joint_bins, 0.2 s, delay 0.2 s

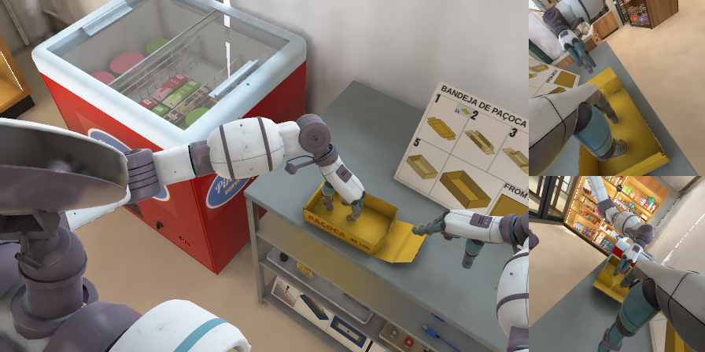R joints 69 54 -45 68 118 -80 -89, 723 -411 80, 2 26 -97, 6 96 26, 83, tips 22 -14 152, 22 125 154, 8 54 93. L joints 77 12 -62 70 77 -69 -51, 738 -145 22, 0 1 -100, 8 100 1, 24, tips 22 -26 153, 23 -86 154, 9 -55 91. Torso joints 468. Base. Camera 7 -383 1122, 52 34 -78, 50 -86 -4

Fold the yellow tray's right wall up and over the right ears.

127 128 129 127 130 127 126 136 128 132 128 128 123 128 128 128 128 128 128 128 128 128 128 128 53 128 128 128 128 128 128 128 128 128 128 128 128 128
